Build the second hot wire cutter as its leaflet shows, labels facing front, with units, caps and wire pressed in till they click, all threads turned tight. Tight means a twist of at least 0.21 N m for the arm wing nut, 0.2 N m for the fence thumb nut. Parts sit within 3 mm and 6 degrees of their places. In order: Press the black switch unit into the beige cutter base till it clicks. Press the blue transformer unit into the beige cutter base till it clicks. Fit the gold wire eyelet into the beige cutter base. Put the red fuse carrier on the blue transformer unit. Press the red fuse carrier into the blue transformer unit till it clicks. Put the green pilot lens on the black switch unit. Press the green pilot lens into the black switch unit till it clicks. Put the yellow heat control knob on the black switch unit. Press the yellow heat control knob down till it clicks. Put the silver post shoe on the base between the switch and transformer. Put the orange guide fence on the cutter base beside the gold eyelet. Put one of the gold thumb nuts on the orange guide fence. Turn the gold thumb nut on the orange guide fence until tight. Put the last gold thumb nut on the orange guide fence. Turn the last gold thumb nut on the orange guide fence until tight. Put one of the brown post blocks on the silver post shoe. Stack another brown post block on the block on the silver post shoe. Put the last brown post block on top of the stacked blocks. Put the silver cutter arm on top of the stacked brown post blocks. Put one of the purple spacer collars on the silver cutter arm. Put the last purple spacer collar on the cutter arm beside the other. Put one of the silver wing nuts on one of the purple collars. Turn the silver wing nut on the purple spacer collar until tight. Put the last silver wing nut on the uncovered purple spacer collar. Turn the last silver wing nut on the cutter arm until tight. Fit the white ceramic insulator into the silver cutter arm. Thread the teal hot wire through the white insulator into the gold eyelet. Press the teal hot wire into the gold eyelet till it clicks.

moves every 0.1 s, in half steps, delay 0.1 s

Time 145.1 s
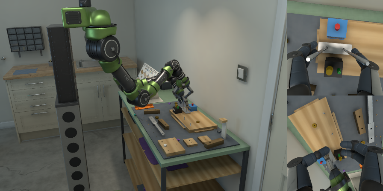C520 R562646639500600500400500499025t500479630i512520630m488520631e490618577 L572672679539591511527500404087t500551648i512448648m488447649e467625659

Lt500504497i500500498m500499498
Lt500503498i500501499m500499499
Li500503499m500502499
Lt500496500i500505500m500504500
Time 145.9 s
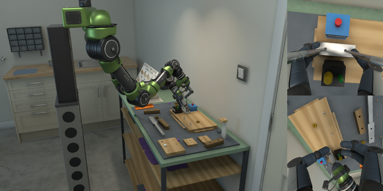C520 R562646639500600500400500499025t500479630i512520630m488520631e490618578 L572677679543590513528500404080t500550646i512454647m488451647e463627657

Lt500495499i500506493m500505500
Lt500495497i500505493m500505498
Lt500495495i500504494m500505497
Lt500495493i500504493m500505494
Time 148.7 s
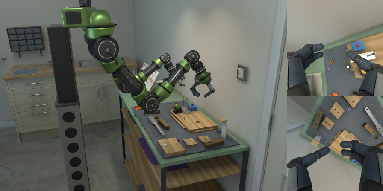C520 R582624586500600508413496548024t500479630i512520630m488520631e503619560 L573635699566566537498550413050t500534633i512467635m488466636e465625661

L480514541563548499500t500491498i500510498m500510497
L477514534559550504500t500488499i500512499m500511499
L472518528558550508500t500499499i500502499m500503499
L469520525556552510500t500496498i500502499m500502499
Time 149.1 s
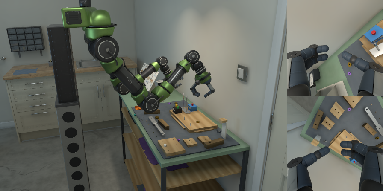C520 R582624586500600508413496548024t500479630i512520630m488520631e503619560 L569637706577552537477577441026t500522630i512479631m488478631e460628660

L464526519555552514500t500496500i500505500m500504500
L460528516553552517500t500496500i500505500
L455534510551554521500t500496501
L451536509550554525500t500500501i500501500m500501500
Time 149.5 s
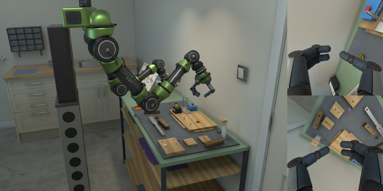C520 R582624586500600508412496548024t500479630i512520630m488520631e503619560 L564641710584547528457588479019t500518629i512483630m488481630e454630659

L444542506547554530500t500496499i500502499m500502499
L440544507545554532500t500499500i500500501m500501500
L434548505541554535500t500497498i500502499m500503499
L428548506538554539500t500501500i500500501m500500501
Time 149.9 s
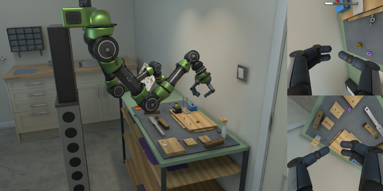C520 R582624586500600508413496548024t500479630i512520630m488520631e504619560 L554649711582556515442579521016t500516629i512484630m488483630e449632657

L420548505536554541500i500501500m500501500
L416548506535554544500t500501501
L410548505531554546500m500501500
L404546508527552549500
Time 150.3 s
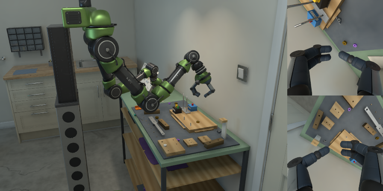C520 R582624586500600508412496548024t500479630i512520630m488520631e504619560 L540658712569573503438556556015t500517629i512484631m488484630e444633655

L398544508525552551500
L394542509524552553500
L389536512520550556500
L383528515516548558500
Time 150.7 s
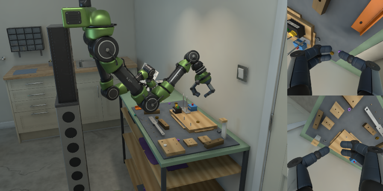C520 R582624586500600508413496548024t500479630i512520630m488520631e504619560 L522667713543590498447527581015t500516629i512484630m488484630e439634653

L381524515515546561500
L381524515513546561500
L407534511511536547500
L442546506506522529500
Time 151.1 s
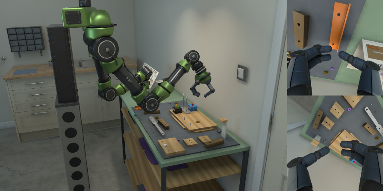C520 R582624586500600508412496548024t500479630i512520630m488520631e504619560 L501672716509600498467504594015t500516629i512484630m488484630e435635650

L474542502
L492526499
hold
hold
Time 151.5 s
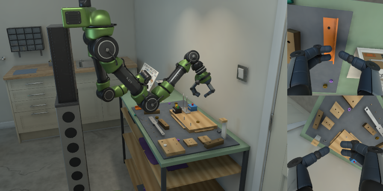C520 R582624586500600508413496548024t500479630i512520630m488520631e504619560 L496678717500600500473500596015t500516629i512484630m488484630e432636649

hold
L498518498
L500536498
L500546498
L500542498
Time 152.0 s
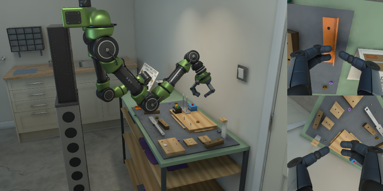C520 R582624586500600508413496548024t500479630i512520630m488520631e504619560 L496681717500600500473500596015t500516629i512484630m488484630e432636648

L498536498
L498532498
L498522498
hold
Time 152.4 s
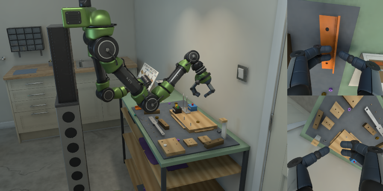C520 R582624586500600508413496548024t500479630i512520630m488520631e504619560 L496688717500600500473500596015t500516629i512484630m488484630e432636648

hold
hold
Lt500496500i500504500m500504500
Lt500495500i500505500m500505500
Li500505500
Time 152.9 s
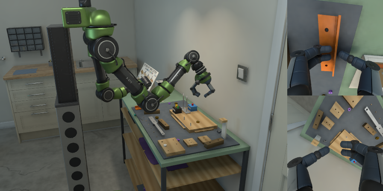C520 R582624586500600508413496548024t500479630i512520630m488520631e504619560 L496690717500600500473500596014t500516629i512485631m488485630e432636648

Lt500495500i500505500m500505500
Lt500495500i500505500m500505500
Lt500495500i500505500m500505500
Lt500501500i500502500m500505500
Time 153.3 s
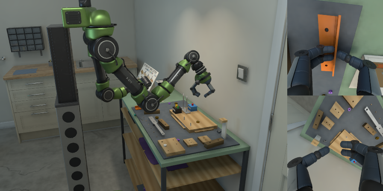C520 R582624586500600508412496548024t500479630i512520630m488520631e504619560 L496690717500600500473500596002t500510629i512491631m488491630e431636648

Lt500498498i500502499m500502499
Lt500493494i500505496m500504496
Lt500488492i500508495m500507495
Lt500488492i500508495m500507495
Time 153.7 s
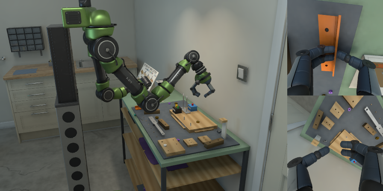C520 R582624586500600508413496548024t500479630i512520630m488520631e504619560 L496690717500600500473500596000t500509629i512492630m488492630e431636648

hold
Lm500508496
L500492500t500490494
L500484500
L498464500
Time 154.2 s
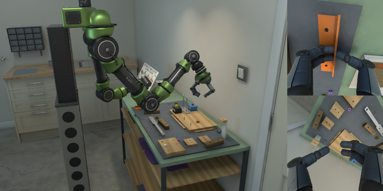C520 R582624586500600508413496548024t500479630i512520630m488520631e504619560 L496689717500600500473500596000t500508628i512492630m488492630e432636648

L499442496
L508414489500504500500
L523402475500512500500
L547422449500526500500
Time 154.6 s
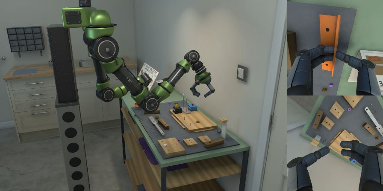C520 R582624586500600508413496548024t500479630i512520630m488520631e504619560 L496681717500600500473500596000t500508628i512492630m488492630e432636648

L570454425500540500500
L586480409500548500500
L593490404500550500500
L593494402498550500500
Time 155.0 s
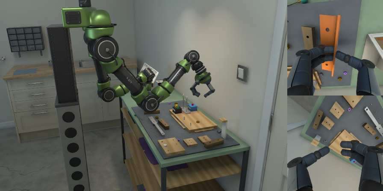C520 R582624586500600508413496548024t500479630i512520630m488520631e504619560 L507671706500600501493499600000t500508628i512492630m488492630e434636648

L593494404498550500500
L593494404498552498500
L593492404500552498500t500491495i500509495m500509495
L593492402500552498500
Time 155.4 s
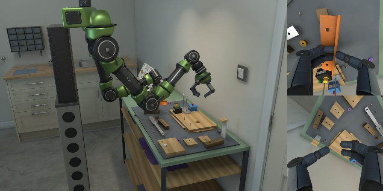C520 R582624586500600508413496548024t500479630i512520630m488520631e504619560 L524670689499600501523500597000t500508628i512492630m488492630e440635647

L593492402500550498500
L593492404498550498500
L595492404498550498500
L593492404498550498500
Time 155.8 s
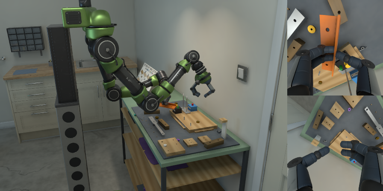C520 R582624586500600508413496548024t500479630i512520630m488520631e504619560 L540669672500600501552499586000t500508628i512492630m488492630e448633646

L593494404500550498500
L593494404500552498500
L594492406500552500500
L593492404498552500500
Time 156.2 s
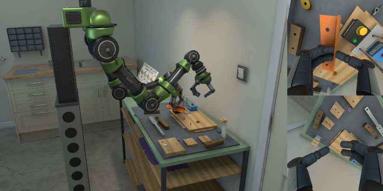C520 R582624586500600508413496548024t500479630i512520630m488520631e503619560 L557668656500600501575500566000t500508628i512492630m488492630e459630643

L594492406498550498500
L590502408498548498500
L579514418498544498500
L553532444498530498500
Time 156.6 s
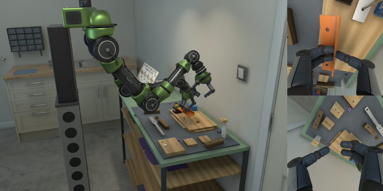C520 R582624586500600508413496548024t500479630i512520630m488520631e503619560 L574668639499600501592500540000t500508628i512492630m488492630e472623639

L524542472
L505534495500504498500m500509494
hold
hold
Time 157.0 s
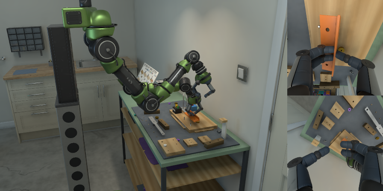C520 R582624586500600509413496548024t500479630i512520630m488520631e503619560 L581674632499600500596500528000t500508628i512492630m488492630e478620636

hold
hold
hold
hold
hold
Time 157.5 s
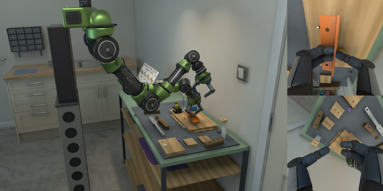C520 R582624586500600509413496548024t500479630i512520630m488520631e503619560 L581675632500600500596500528000t500508628i512492630m488492630e477620637

L496498503
hold
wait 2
L492500497499500504500
L483502496497500510500t500492496i500509494
